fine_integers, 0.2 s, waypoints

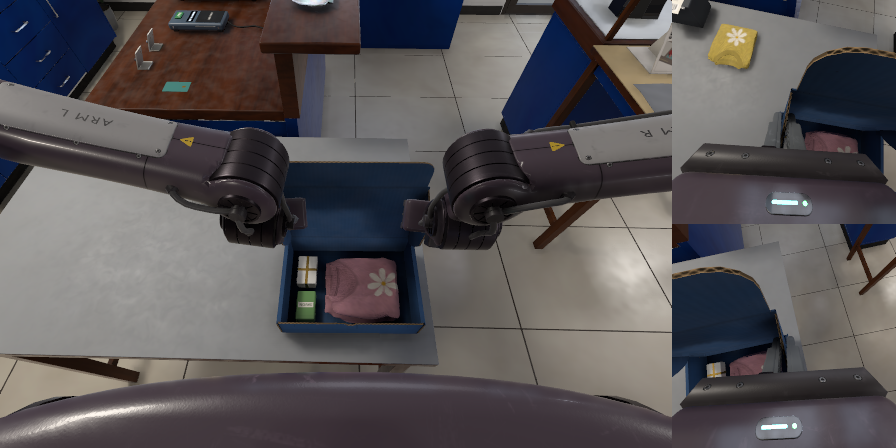R 450 -170 231, 58 -8 -81, -14 -99 0, 7. L 457 106 230, 58 5 -81, 9 -100 0, 7. Base. Head 0 57. Camera 126 -1 716, 54 0 -84, 0 -100 0
45031,-16958,23093,29445,-2104,9479,732,45697,10595,23031,-29622,-1268,-9523,723,0,0,0,-15,9996

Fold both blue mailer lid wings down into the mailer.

45062,-16315,23110,28856,-4105,9265,820,45660,9971,23057,-29077,-3289,-9321,816,1,5,-2,-17,9996
